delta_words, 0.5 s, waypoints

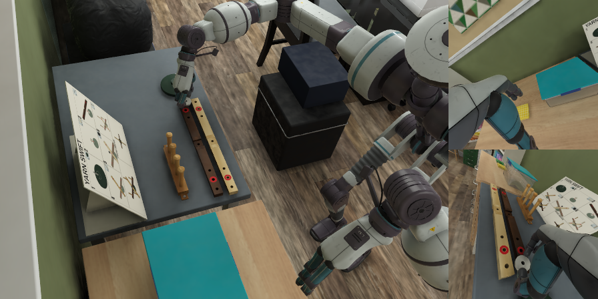R -65 1182 1163, 1 100 1, -32 1 -95, 17, tips 25 31 134, 26 83 136, 9 55 79. L 297 865 366, 0 100 0, 82 0 57, 119, tips 22 14 152, 30 -130 154, 6 -130 154. Base. Camera 1210, 6 78 62, 100 -8 0

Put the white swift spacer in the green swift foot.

R left 12 up 47 away 26 cw 7 close 15t500503498i501495498m500500500 L right 0
